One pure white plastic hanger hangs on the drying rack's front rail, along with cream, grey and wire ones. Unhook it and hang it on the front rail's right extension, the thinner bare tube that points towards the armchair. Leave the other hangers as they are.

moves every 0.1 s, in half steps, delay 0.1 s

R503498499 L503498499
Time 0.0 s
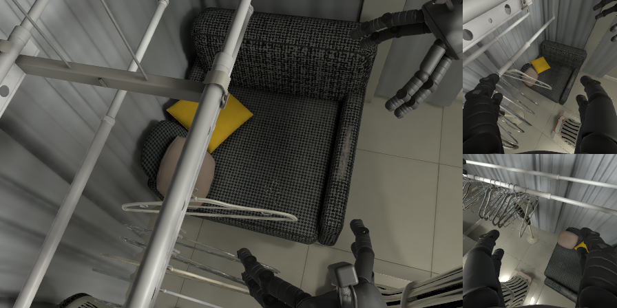C563 R542631347420557481478503598126t518426647i518574647m482574647r482426647e624658400 L506625274473561575596513525126t518574647i518426647m482426647r482574647e503643171

R492500497t500504500i500496500m500496500r500504500
R480500496501502498500t500507500i500493500m500493500r500507500
R472500495501504498500t500510500i500490500m500490500r500510500 L500498500
R472502495501504498500t500510500i500490500m500490500r500510500e536438506
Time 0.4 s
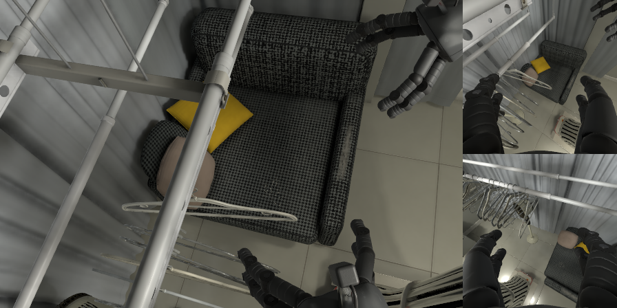C563 R539631346421558482479503598121t518432647i518568647m482568647r482432647e625655400 L506625274473561575596513525126t518574647i518426647m482426647r482574647e503643171

R475502494501504498500t500509500i500490500m500490500r500510500e524442504
R475502494501504498500t500507500i500489500m500489500r500511500
R472500495500504500500t500505500i500489500m500489500r500511500
R466504493499504497500t500505500i500490500m500490500r500510500
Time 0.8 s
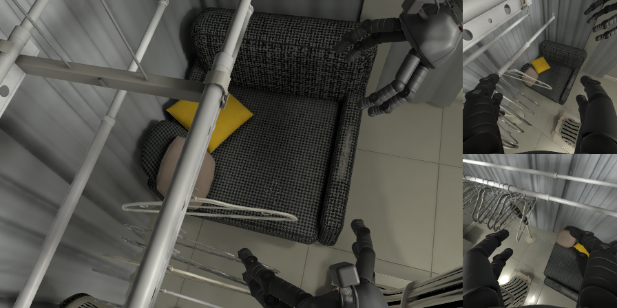C563 R533632345421559485483502598097t518443647i518555647m482555647r482445647e629644401 L506625274473561575596513525126t518574647i518426647m482426647r482574647e503643171

R444512485499506496500t500506500i500496500m500496500r500504500
R420520475502510494500t500507500i500497500m500497500r500503500
R408526465502512494500t500500501i500494500m500494500r500506500
R408532459502512494500t500511500i500476497m500476497r500524497
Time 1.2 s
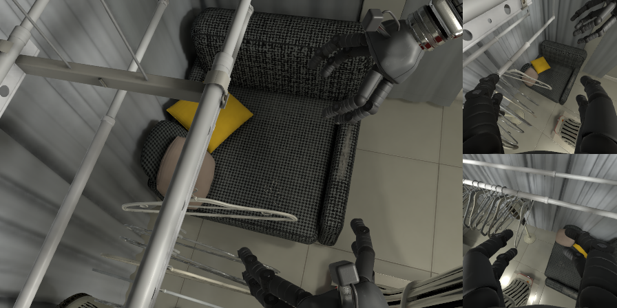C563 R516637340423563490489503599082t518450647i518548647m482548647r482452647e599651398 L506625274473561575596513525126t518574647i518426647m482426647r482574647e503643171

R417538453503512492500t500499500i500500499m500500499r500500499
R422546449503514492500t500502499
R427552446503516492500t500498499i500512501m500512501r500488501
R433558442503514492500
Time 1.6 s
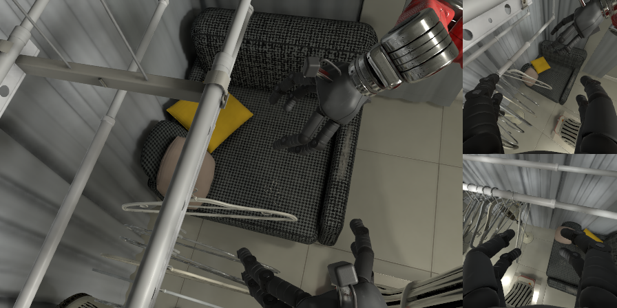C563 R501646332426567497497502600076t518452647i518544646m482544646r482456646e581654391 L506625274473561575596513525126t518574647i518426647m482426647r482574647e503643171

R446554446501514492500
R460548455500512494500
R477534469501508496500
R487522481501506498500
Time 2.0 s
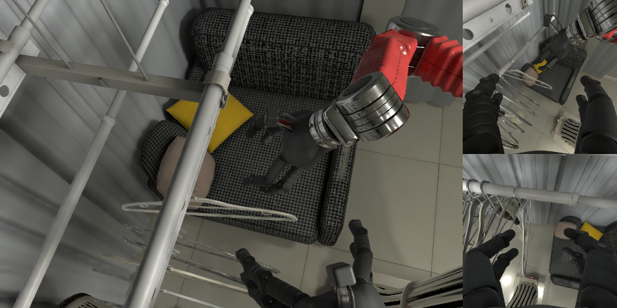C563 R489657321430571505507500600078t518453647i518547647m482547647r482453647e565658380 L505625274473561575596513525126t518574647i518426647m482426647r482574647e503643171

R495510490
R499502496
R501496498500500500500
R502496501
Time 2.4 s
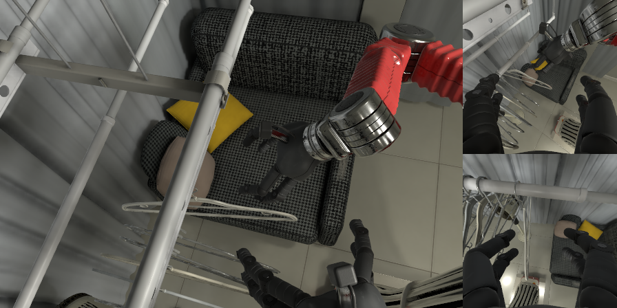C563 R488660319431572506509500600078t518453646i518547647m482547647r482453647e563659377 L506625274473561575596513525126t518574647i518426647m482426647r482574647e503643171

hold
hold
R504496499
R504494499
hold
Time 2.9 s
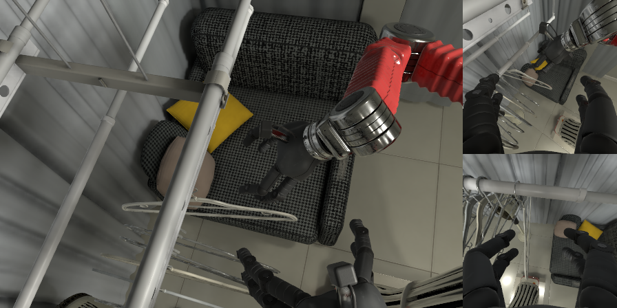C563 R488659319431572506509500600078t518453646i518547647m482547647r482453647e563659377 L506625274473561575596513525126t518574647i518426647m482426647r482574647e503643171

hold
hold
R496504492499500496500t500504500i500497500m500497500r500503500
R491510482499500489500t500507500i500494500m500494500r500506500e483488488
R484518472499500483500t500510500i500490500m500490500r500510500e474476483
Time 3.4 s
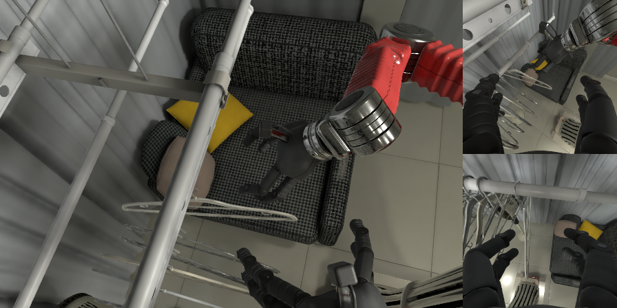C563 R488660318433574506509500600076t518455647i518546647m482546647r482454647e561658376 L506625274473561575596513525126t518574647i518426647m482426647r482574647e503643171

R479524463499500478500t500511500i500489500m500489500r500511500e468470477
R475530462497500476500t500512500i500488500m500488500r500512500e465470472
R472534465497500478500t500512500i500488500m500488500r500512500e465484465
R472542478498500487500t500507500i500492500m500492500r500508500e480506477
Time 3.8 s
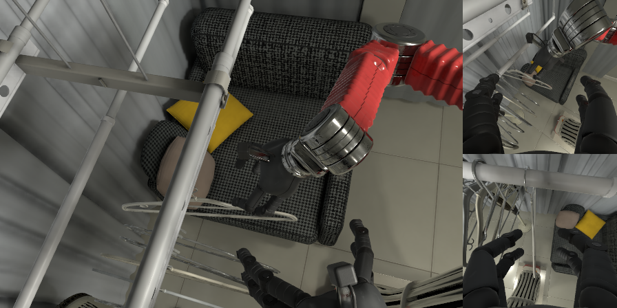C563 R484666312443582505509500600053t518466647i518535647m482535647r482465647e555653372 L506625274473561575596513525126t518574647i518426647m482426647r482574647e503643171

R472548491499498496500t500509498i500486497m500486497r500514497e494520487
R475546500t500501500i500499500m500499500r500501500e499524491
R478536501t500502500i500498500m500498500r500502500
R484528499t500509498i500487497m500487497r500513497
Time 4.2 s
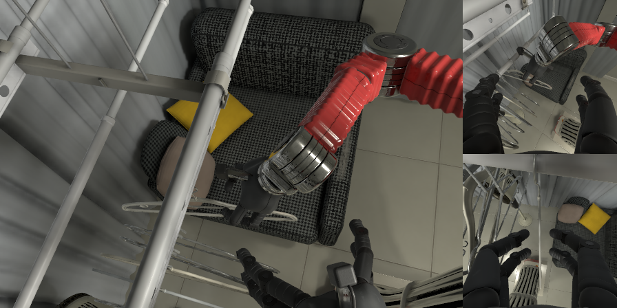C563 R477676309449586505509500600030t518476646i518523645m482523645r482477645e552655368 L506625274473561575596513525126t518574647i518426647m482426647r482574647e503643171

R489522501t500500501i500499500m500499500r500501500
R496510501
Rr500493502
Rt500498500
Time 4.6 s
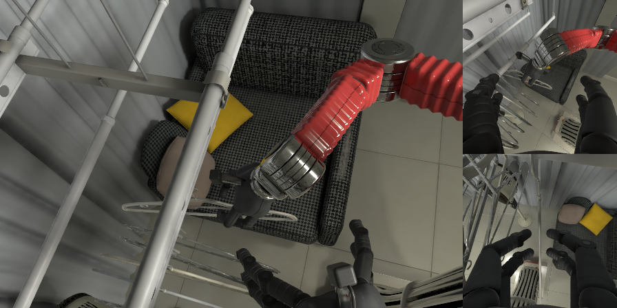C563 R474681309449586504508500600027t518478646i518520646m482520646r482480646e553658367 L506625274473561575596513525126t518574647i518426647m482426647r482574647e503643171

hold
hold
hold
R500498500t500504500i500498500m500498500r500503500
Rt500504499i500495499m500495499r500506499
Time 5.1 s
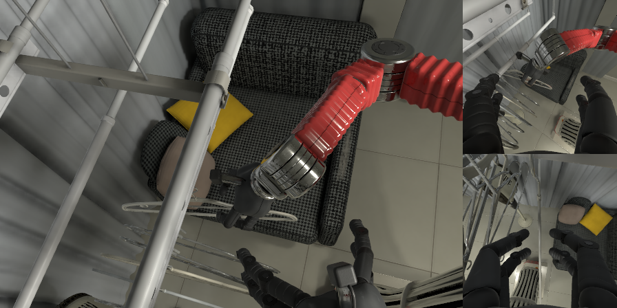C563 R474681309448586504508500600032t518476647i518523646m482523646r482476647e553658367 L506625274473561575596513525126t518574647i518426647m482426647r482574647e503643171

Rt500515495i500479493m500479493r500522492
R503498499t500501500i500499500m500499500r500502500
Rt500502502i500500502m500500502r500500502
Rt500499503i500503504m500503504r500497504
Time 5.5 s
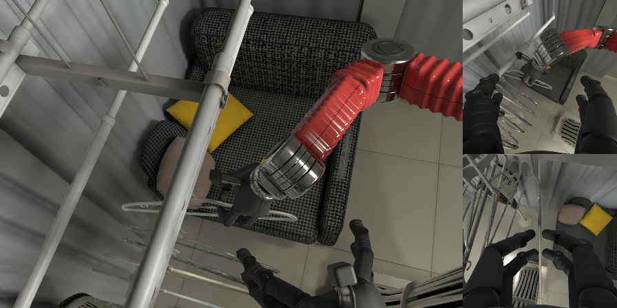C563 R474681309448586504508500600017t518483646i518516645m482516645r482485645e553658367 L506625274473561575596513525126t518574647i518426647m482426647r482574647e503643171

Rt500503501
Rt500505500i500496500m500496500r500505500
Rt500506500i500495500m500495500r500505500
Rt500505500i500495500m500495500r500505500
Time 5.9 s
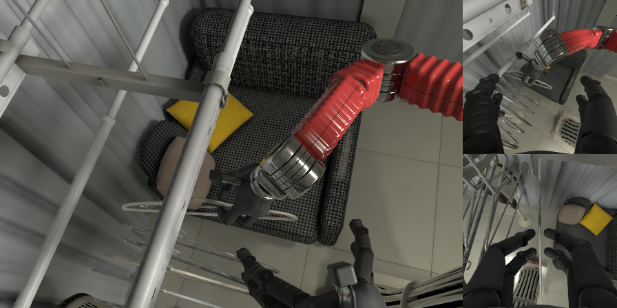C563 R474681309448586504508500600011t518487647i518514647m482514647r482487647e553658367 L506625274473561575596513525126t518574647i518426647m482426647r482574647e503643171

Rt500505500i500495500m500495500r500505500
Rt500505500i500495500m500495500r500505500
Rt500505500i500495500m500495500r500505500
Rt500508496i500488494m500488494r500512494
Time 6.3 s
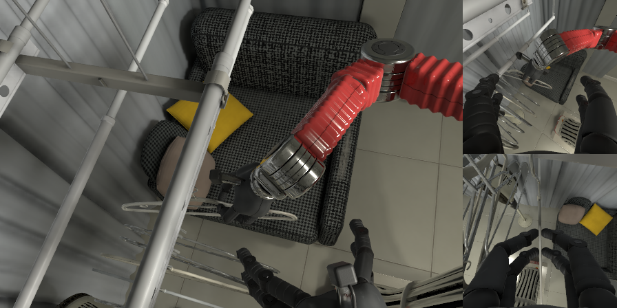C563 R474681309448586504508500600002t518492647i518510647m482510647r482492647e553658367 L506625274473561575596513525126t518574647i518426647m482426647r482574647e503643171

Rt500520487i500470481m500470481r500530481
Rt500531478i500457466m500457466r500542466
Rt500532477i500457465m500457465r500543464
R503496499t500531478
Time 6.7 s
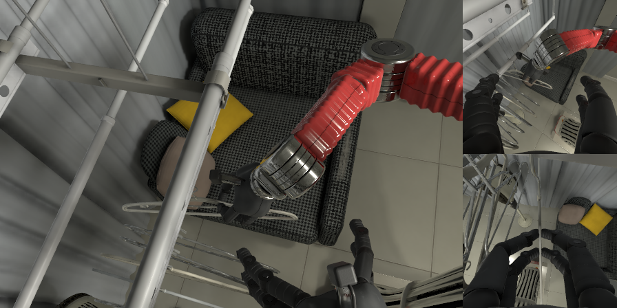C563 R474681309448586504508500600000t518494646i518508646m482507646r482494646e553658367 L506625274473561575596513525126t518574647i518426647m482426647r482574647e503643171

R503486499r500542466
R505476497t500530479
R509474497
R514474496
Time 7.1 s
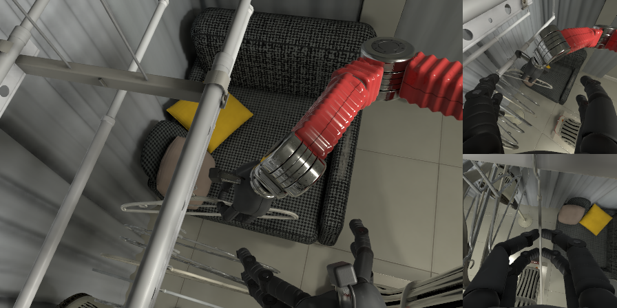C563 R475678309448586504508500600000t518494645i518508646m482507646r482494646e552656367 L506625274473561575596513525126t518574647i518426647m482426647r482574647e503643171

R518474496
R520478496
R524482497
R528484499
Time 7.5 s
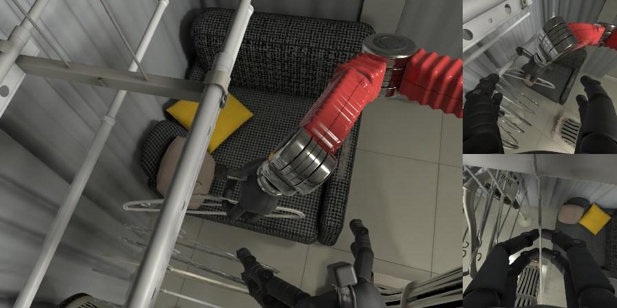C563 R478674308448586504508500600000t518494645i518508646m482507646r482494646e552655368 L506625274473561575596513525126t518574647i518426647m482426647r482574647e503643171

R537490502
R544492506
R539494509
R532496506
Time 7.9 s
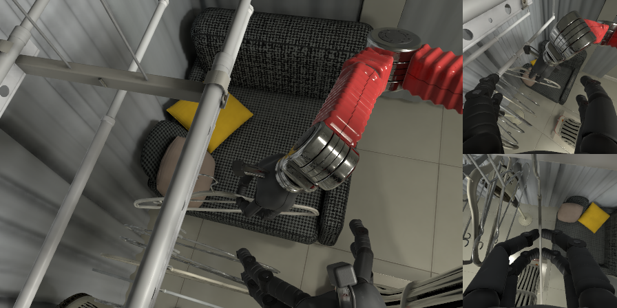C563 R486672310448585504508500600000t518494645i518508646m482507646r482494646e555655371 L506625274473561575596513524126t518574647i518426647m482426647r482574647e503643171

hold
R506498500
hold
hold
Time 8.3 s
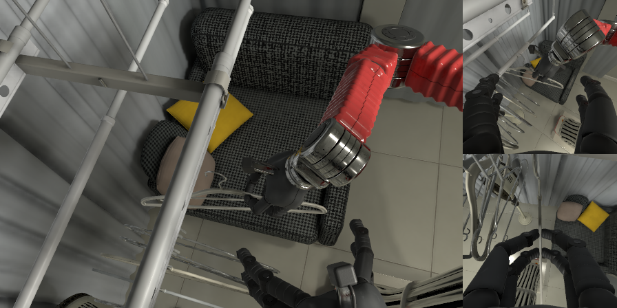C563 R488673310448586504508500600000t518494645i518508646m482507646r482494646e556655372 L506625274473561575596513525126t518574647i518426647m482426647r482574647e503643171

R504496512
R510496527
R516498546
R521498564
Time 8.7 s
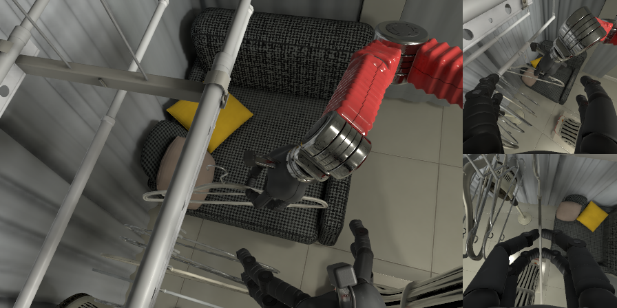C563 R489672314448586504508500600000t518494645i518508646m482507646r482494646e558655374 L506625274473561575596513525126t518574647i518426647m482426647r482574647e503643171

R525496582
R530496594
R532496599
R532498601
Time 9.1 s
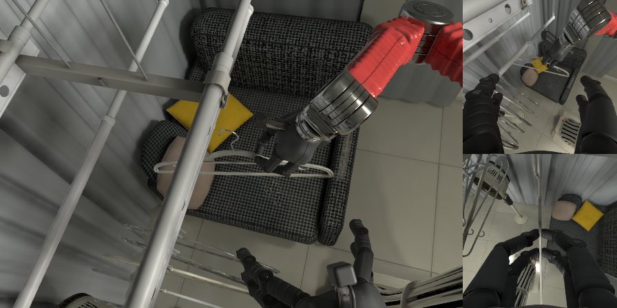C563 R495673335448586504508500600000t518494645i518508646m482507646r482494646e576654388 L506625274473561575596513524126t518574647i518426647m482426647r482574647e503643171

R530496599
R530496601
R530496599
R528498592
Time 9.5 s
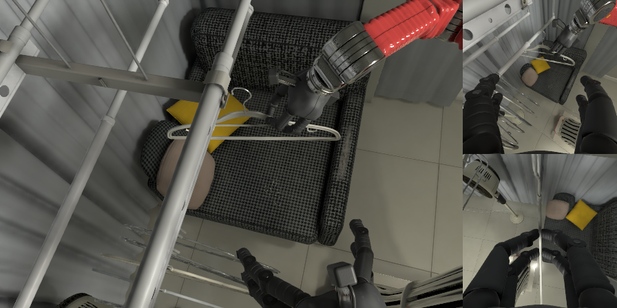C563 R501672354448586504508500600000t518494645i518508646m482507646r482494646e590653395 L506625274473561575596513524126t518574647i518426647m482426647r482574647e503643171

R519498576
R509498562
R488498542
R470500528
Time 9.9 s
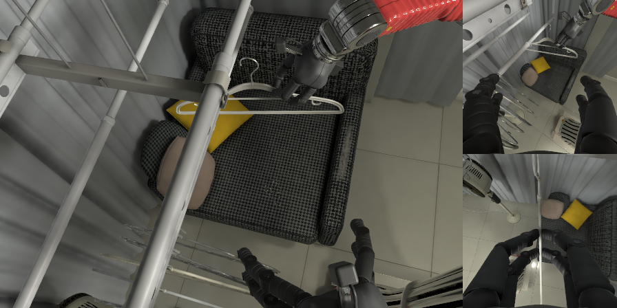C563 R503673371448586504508500600000t518494645i518508646m482507646r482494646e603651399 L506625274473561575596513525126t518574647i518426647m482426647r482574647e503643171

R463502515
R467504510
R477510507
R484514505
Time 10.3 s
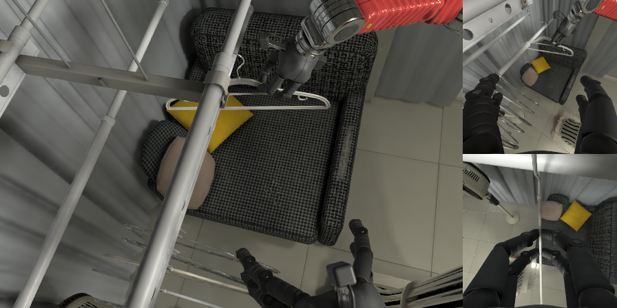C563 R496674373449586504508500600000t518494645i518508646m482507646r482494646e599652398 L506625274473561575596513525126t518574647i518426647m482426647r482574647e503643171

R486518504
R487520502i500457464
R491520501
R496518501
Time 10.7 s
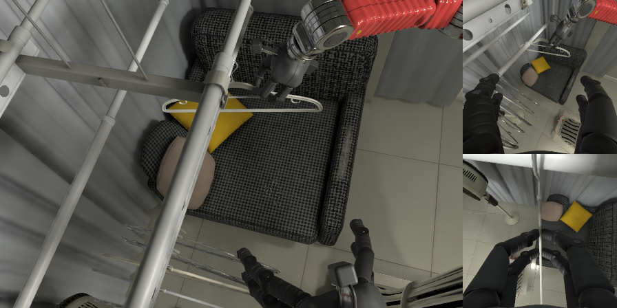C563 R492679374449586504508500600000t518494645i518508646m482507646r482494646e596654397 L506625274473561575596513525126t518574647i518426647m482426647r482574647e503643171

R500514500
R503512499
R503506499
hold
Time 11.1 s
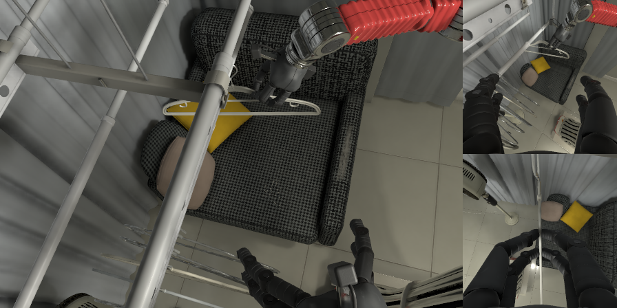C563 R492682375448586504508500600000t518494645i518508646m482507646r482494646e597655397 L506625274473561575596513525126t518574647i518426647m482426647r482574647e503643171

hold
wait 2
Rt500516491i500475486m500475486r500524486
Rt500501500i500499500m500499500r500501500
Rt500499500i500501500m500501500r500499500
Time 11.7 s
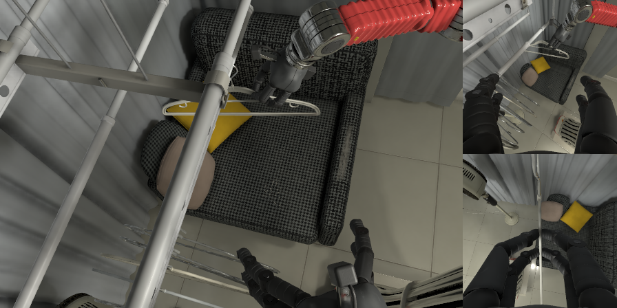C563 R492682374448585504508500600000t518493646i518508646m482508646r482493646e597655397 L506625274473561575596513525126t518574647i518426647m482426647r482574647e503643171

hold
Rt500500499i500500499m500500499r500500499
Rt500500499
Rt500496500i500504500m500504500r500496500
Rt500492500i500507500m500507500r500492500
Rr500492500
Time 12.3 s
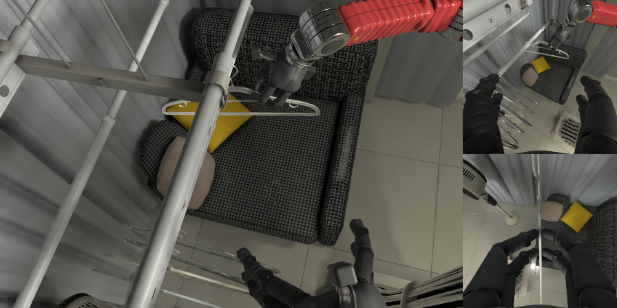C563 R492682374448586504508500600004t518491646i518511646m482511646r482491646e597655397 L506625274473561575596513525126t518574647i518426647m482426647r482574647e503643171

R502498501i500503500m500503500r500495500
Rt500499501
hold
R507490498t500495501i500505501m500505501r500495501
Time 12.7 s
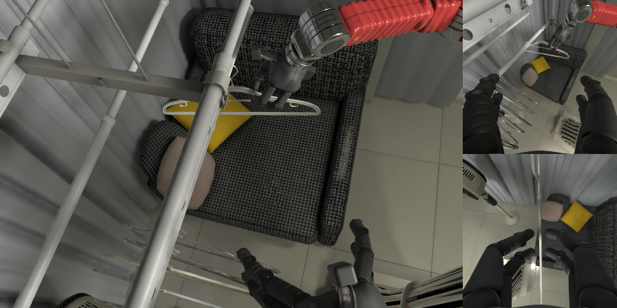C563 R492683375448586504508500600016t518484647i518516646m482516646r482484646e597655397 L506625274473561575596513525126t518574647i518426647m482426647r482574647e503643171

R513480498t500491500i500508500m500509500r500492500
R522464497t500489500i500511501m500512501r500489501
R535452495t500489500i500511500m500511500r500489500
R551448492t500493500i500508500m500508500
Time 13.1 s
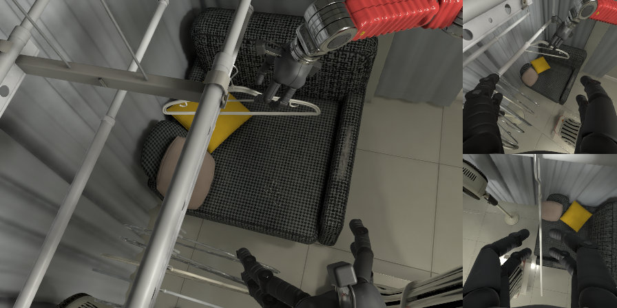C563 R495678374448585504508500600034t518474647i518524647m482525647r482475647e598654398 L506625274473561575596513525126t518574647i518426647m482426647r482574647e503643171

R568452487499500502500
R580464482500500506500
R592474478501500509500
R592480476500500506500
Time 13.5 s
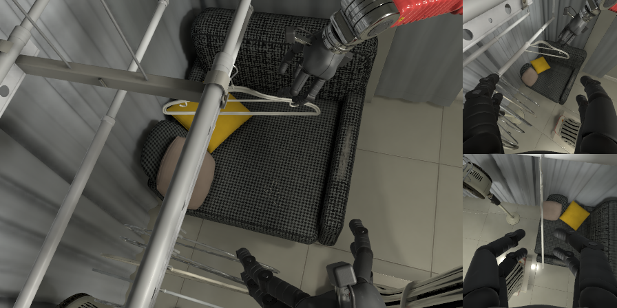C563 R513668371444583505509500600046t518469647i518531647m482531647r482469647e615647401 L506625274473561575596513524126t518574647i518426647m482426647r482574647e503643171

R581484479501500504500
R563488483501500504500
R540492488499500504500
R523494493
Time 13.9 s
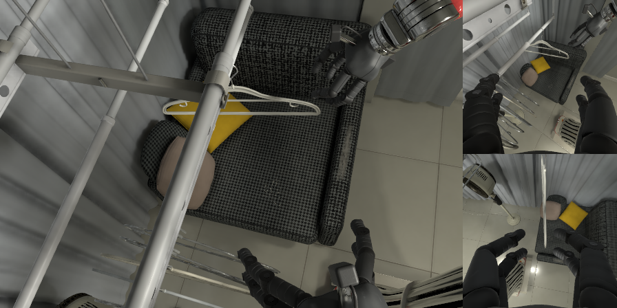C563 R526666367442581506509499600046t518469647i518531647m482531647r482469647e628642401 L506625274473561575596513524126t518574647i518426647m482426647r482574647e503643171

hold
R503498499
hold
hold
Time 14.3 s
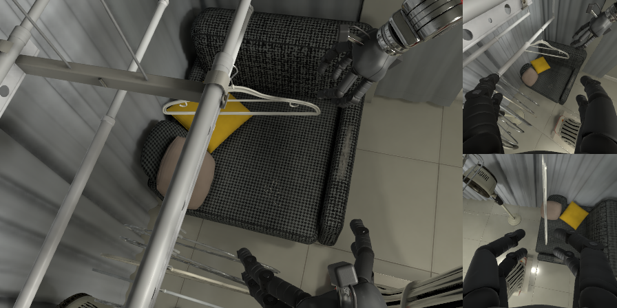C563 R527666367441581505509500600046t518469647i518531647m482531647r482469647e631640401 L506625274473561575596513525126t518574647i518426647m482426647r482574647e503643171

hold
hold
hold
hold
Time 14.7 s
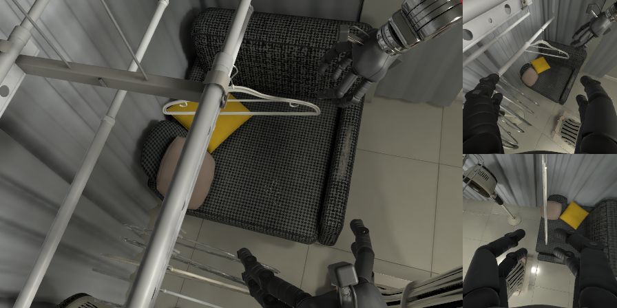C563 R527666367441581505509500600046t518469647i518531647m482531647r482469647e631640401 L506625274473561575596513525126t518574647i518426647m482426647r482574647e503643171

hold
hold
hold
hold
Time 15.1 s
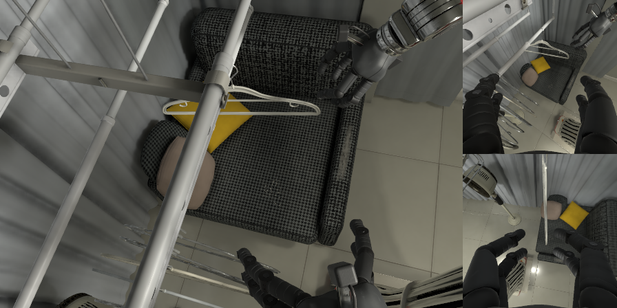C563 R527666367441581505509500600046t518469647i518531647m482531647r482469647e631640401 L506625274473561575596513525126t518574647i518426647m482426647r482574647e503643171

done
